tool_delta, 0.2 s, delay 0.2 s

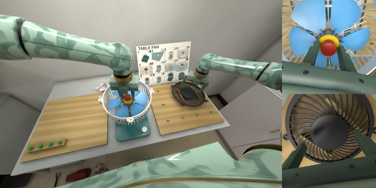R 345 492 427, 0 100 0, 90 0 -43, 110. L -65 370 267, 0 100 0, 100 0 -5, 42. Base. Camera 1366, 0 79 61, 100 0 0

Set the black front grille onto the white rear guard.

R500500500 L499500499500500391500 B500500500
